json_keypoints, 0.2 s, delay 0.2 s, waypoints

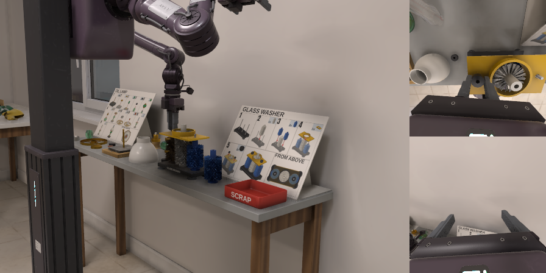R 474 -282 1357, 92 23 -32, 26 -96 5, 110. L 444 126 913, 0 0 -100, -11 -99 0, 28. Base. Camera -641 -1403 1221, 62 76 -18, 77 -63 1
{"right": {"points": [364.1, -309.4, 1396.3, 457.3, -219.0, 1354.3, 491.2, -344.3, 1360.7]}, "left": {"points": [444.4, 126.5, 1033.3, 441.3, 102.4, 913.3, 446.6, 150.3, 913.3]}, "base": [0.0, 0.0, 0.000]}

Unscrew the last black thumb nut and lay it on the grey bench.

{"right": {"points": [364.3, -309.2, 1395.8, 457.5, -218.7, 1353.8, 491.4, -344.1, 1360.4]}, "left": {"points": [444.0, 126.0, 1035.2, 457.0, 112.4, 915.1, 430.9, 140.7, 915.3]}, "base": [0.5, -0.2, 0.000]}
